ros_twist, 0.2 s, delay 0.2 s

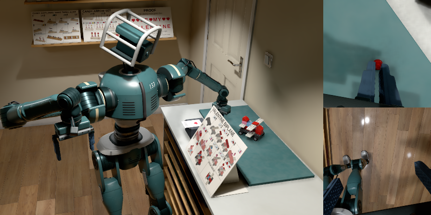R 331 -380 417, 0 0 -100, -2 -100 0, 110. L -67 673 35, 1 -1 -100, -96 -30 -1, 8. Base. Camera 1366 -686 1136, -75 48 -46, 53 85 1

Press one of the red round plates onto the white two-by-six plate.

right_twist: {linear: {x: 0.000, y: 0.000, z: 0.000}, angular: {x: 0.00, y: 0.00, z: 0.00}}
right_gripper: {position: 0.110}
left_twist: {linear: {x: -0.002, y: 0.001, z: 0.201}, angular: {x: 0.00, y: 0.00, z: 0.00}}
left_gripper: {position: 0.000}
cmd_vel: {linear: {x: 0.000, y: 0.000}, angular: {z: 0.00}}
